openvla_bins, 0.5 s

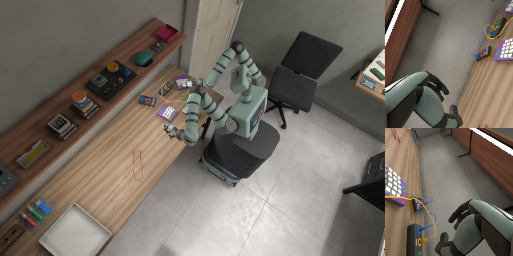R -60 -299 1705, -64 5 77, -77 -2 -64, 14, tips 14 21 90, 14 58 92, 5 36 62. L -154 32 1426, -55 37 75, 58 81 3, 14, tips 14 -21 90, 14 -58 91, 5 -36 62. Base. Camera 1533, 12 -46 -88

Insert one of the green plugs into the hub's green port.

134 128 136 72 139 175 45 128 128 128 128 128 128 128 128 128 128 128 128 128 128 128 45 128 128 128 128 128 128 128 128 128 128 128 128
